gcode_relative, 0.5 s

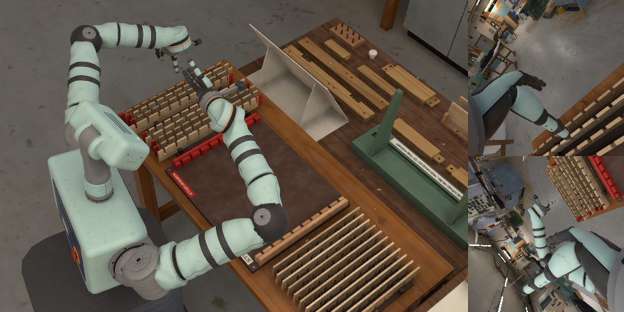R 370 182 495, -19 84 50, 11 53 -84, 81, tips 13 -10 103, 18 89 104, 3 90 105. L 447 576 156, 0 0 -100, 18 -98 0, 81, tips 13 10 103, 18 -89 104, 3 -90 105. Base. Camera -51 -904 1585, 28 55 -78, 89 -46 0

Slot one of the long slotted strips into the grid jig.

T1 G91 G1 X172.3 Y-91.7 Z-38.5 A108.8 B77.3 C69.5 S80.6
